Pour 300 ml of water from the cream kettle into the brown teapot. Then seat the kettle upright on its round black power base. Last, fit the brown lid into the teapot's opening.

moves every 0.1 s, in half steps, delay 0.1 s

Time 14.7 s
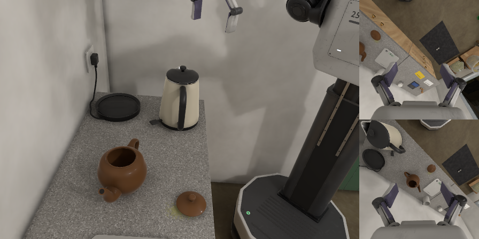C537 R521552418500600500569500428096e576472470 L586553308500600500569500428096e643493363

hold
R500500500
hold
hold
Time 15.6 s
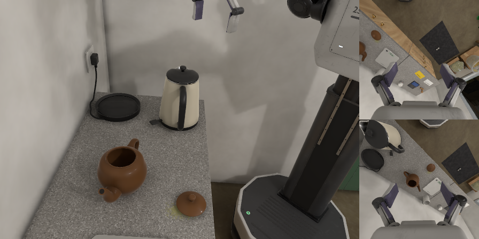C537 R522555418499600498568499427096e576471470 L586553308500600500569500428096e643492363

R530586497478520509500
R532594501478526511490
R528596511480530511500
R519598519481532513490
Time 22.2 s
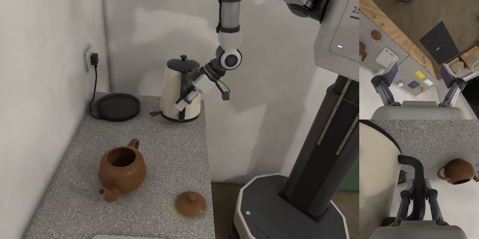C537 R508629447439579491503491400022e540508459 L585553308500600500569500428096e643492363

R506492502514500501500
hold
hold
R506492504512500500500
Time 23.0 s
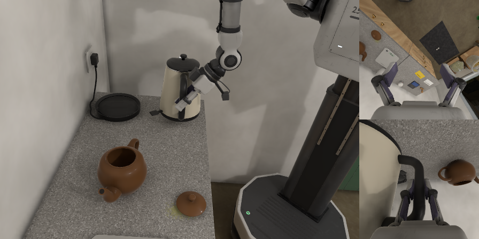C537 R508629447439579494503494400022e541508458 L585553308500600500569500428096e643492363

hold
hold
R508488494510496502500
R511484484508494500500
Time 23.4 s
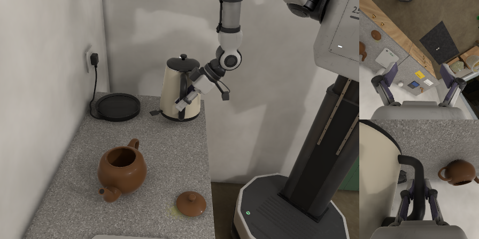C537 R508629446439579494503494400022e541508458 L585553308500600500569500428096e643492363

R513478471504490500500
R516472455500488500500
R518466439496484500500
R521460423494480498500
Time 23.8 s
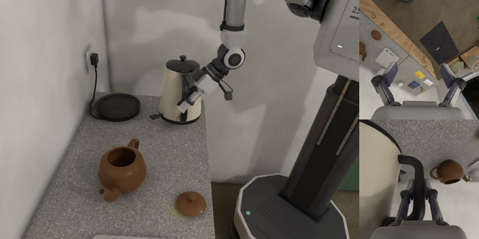C537 R510626437441579483511488401022e546504454 L585553308500600500569500428096e643492363

R522454409490478498500
R522450401486478497500
R518448395482478495500
R514448394480480495500
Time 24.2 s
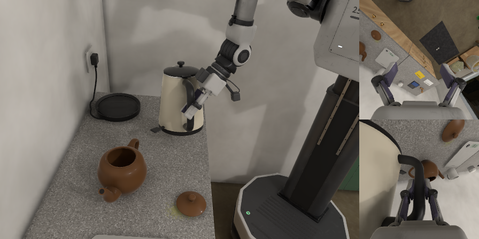C537 R514618417447577463525472407022e556499448 L586553308500600500569500428096e643492363

R506446394478484493500
R500448398476488493500
R492448398474488493500
R486448401474490491500
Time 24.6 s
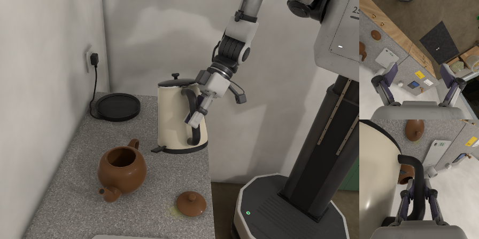C537 R514610397456571445530454417022e560497445 L586553308500600500569500428096e643492363

R478448405474492491500
R470450409472494491500
R459452414470496491500
R451454422470498489500
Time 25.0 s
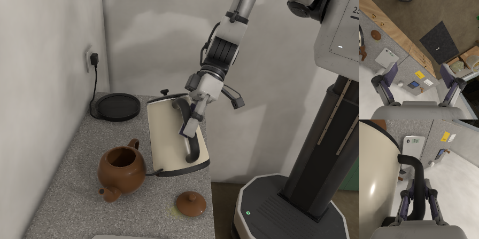C537 R508601375466558425527430434022e557502444 L586553308500600500569500428096e644492363

R441456430468500489500
R435458435468500491500
R432462445470500491500
R434466455474502491500
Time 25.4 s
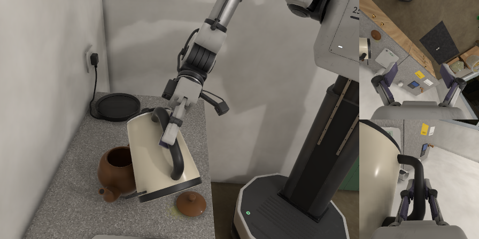C537 R497596361472543414521416451022e551510444 L585553308500600500569500428096e644492363

R441472470478502491500
R453474478482502493500
R466478489488502496500
R478480493492502498500
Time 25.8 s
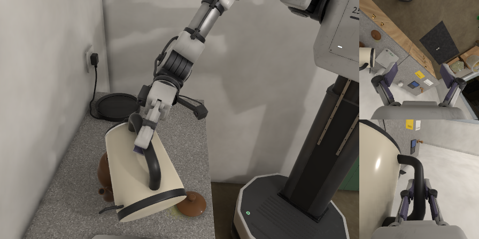C537 R486593354474532409515408464022e544521444 L585553308500600500569500428096e644492364

hold
R500486502
hold
R504490504496500500500
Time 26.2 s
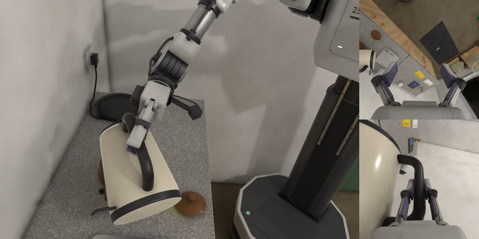C537 R483592353474530408514407466022e543524444 L585553308500600500569500428096e644492364

R504490504494500500500
R504492504494500500500
hold
hold
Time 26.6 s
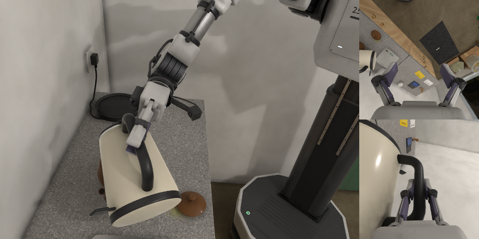C537 R483592353474527407514406469022e542525444 L585553308500600500569500428096e644492363

hold
R506490504498500500500
hold
R504492504498500500500
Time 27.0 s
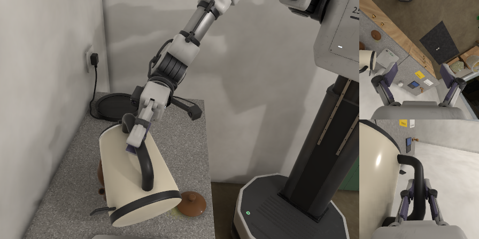C537 R483592353474526407514406469022e542525444 L586553308500600500569500428096e644492364

hold
hold
hold
hold
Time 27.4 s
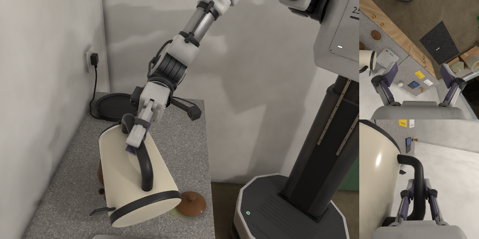C537 R483592353474526407514406470022e542525444 L585553308500600500569500428096e644492363

hold
hold
hold
hold
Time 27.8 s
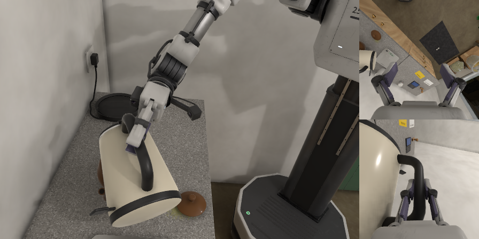C537 R483592353474526407514406470022e542525444 L585553308500600500569500428096e644492364

hold
hold
hold
R504490506496500500500
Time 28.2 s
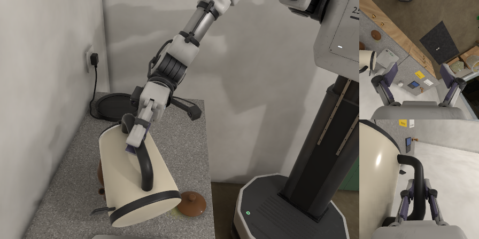C537 R483592353474526407514406470022e542525444 L585553308500600500569500428096e644492363

R504488510492500500500
R501484516490500498500
R499482522488502496500
R495478526484500495500
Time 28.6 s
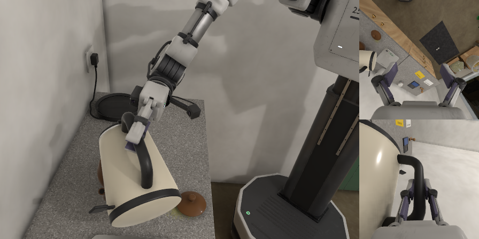C537 R482591355474522406512404475022e541525445 L585553308500600500569500428096e644492363

R495478528482500495500
R495480524484500493500
R497482518488500496500
R502486512492500498500
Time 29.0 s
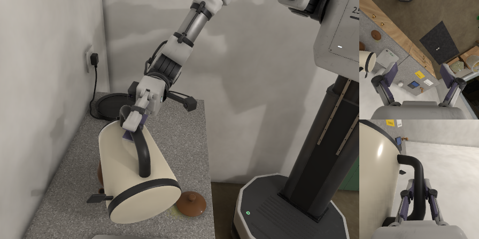C537 R480588360475512404508401486022e538526449 L585553308500600500569500428096e644492363

R504488508
R504488504494500500500
R504488504494500498500
R504488504
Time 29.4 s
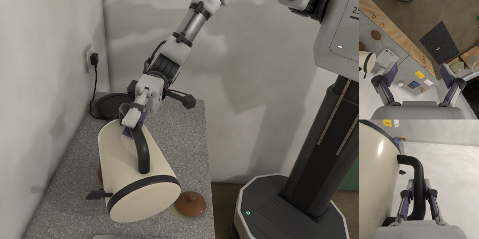C537 R480588360475509404507401488022e538526449 L585553308500600500569500428096e644492363

R502488506496500498500
R502488506494500500500
R504490506
R504490506496500500500
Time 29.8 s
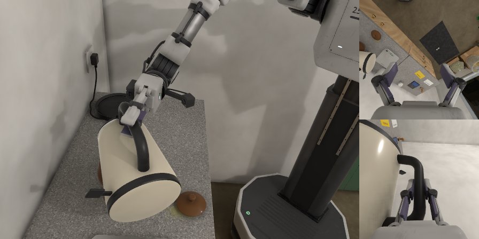C537 R480587361475508404507401490022e537526450 L585553308500600500569500428096e644492363

R504488504494500498500
R504490504
R504490506496500498500
R504490506496500498500
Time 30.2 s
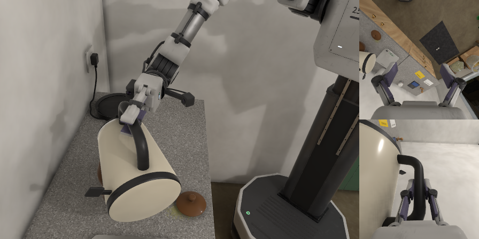C537 R479587362475507403505401491022e537526450 L585553308500600500569500428096e644492363

R504488506494500500500
R504488506494500500500
R504490506494500498500
R502488506
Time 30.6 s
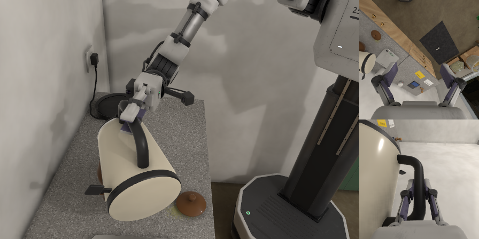C537 R479586362475505403505400494022e537526451 L585553308500600500569500428096e644492363

R502490506
R504490506494500498500
R504490506
R502490506494500498500
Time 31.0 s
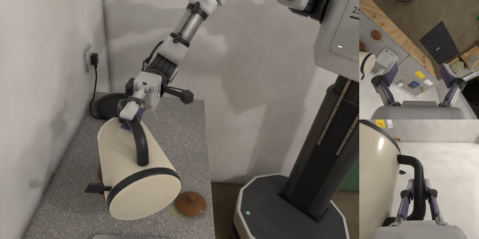C537 R479586363475503403504400496022e536526451 L585553308500600500569500428096e644492363

R502488506
R504488506494502498500
R504488506
R504490506494500498500
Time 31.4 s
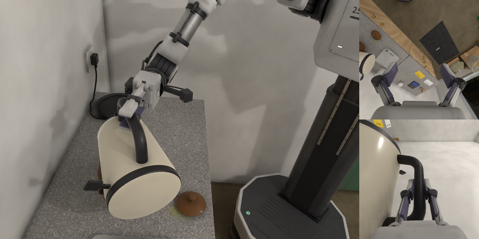C537 R478585364474502403503400498022e536526452 L585553308500600500569500428096e644492363

R504490508494498498500
R502490508
R502490506494500500500
hold
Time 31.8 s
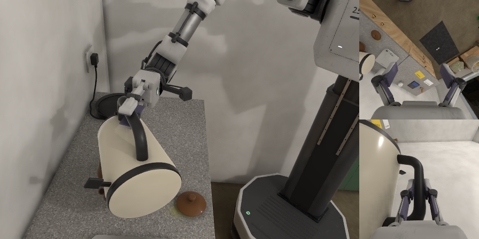C537 R478585365475501403502400499022e535527452 L585553308500600500569500428096e644492363

hold
R506492502
hold
hold
